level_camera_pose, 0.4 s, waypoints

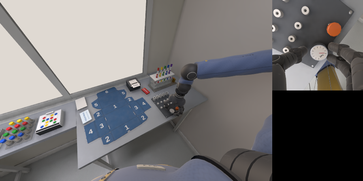R 285 631 406, 0 100 0, 81 0 -58, 47, tips 0 -36 177, 15 34 178, -15 34 178. Base. Camera 668, 0 70 71, 100 0 0
R571658352500600500581500442047t500500500i500500500m500500500 B500500500

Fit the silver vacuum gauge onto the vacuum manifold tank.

R571658352500600500581500441029t500509500i500491500m500491500
